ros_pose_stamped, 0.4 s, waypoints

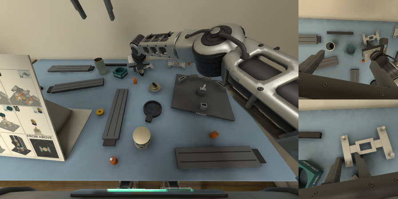R 654 69 16, 51 14 -85, 26 -97 0, 32. L 605 199 279, 29 -6 -96, -21 -98 0, 110. Base. Head 0 50. Camera 117 0 363, 64 0 -77, 0 -100 0
right_pose: {position: {x: 0.6535, y: 0.0689, z: 0.0161}, orientation: {x: -0.954, y: -0.125, z: -0.271, w: 0.037}}
right_gripper: {position: 0.0322}
left_pose: {position: {x: 0.6053, y: 0.1989, z: 0.2793}, orientation: {x: 0.984, y: -0.103, z: 0.147, w: 0.015}}
left_gripper: {position: 0.1100}
base: {forward: 0.0000, left: 0.0000, turn_left: 0.000}
head: {pan: 0.001, tilt: 0.872}

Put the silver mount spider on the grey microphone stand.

right_pose: {position: {x: 0.6538, y: 0.0680, z: 0.0162}, orientation: {x: -0.954, y: -0.125, z: -0.271, w: 0.036}}
right_gripper: {position: 0.0122}
left_pose: {position: {x: 0.6055, y: 0.1990, z: 0.2790}, orientation: {x: 0.984, y: -0.103, z: 0.147, w: 0.015}}
base: {forward: -0.0003, left: 0.0000, turn_left: 0.000}
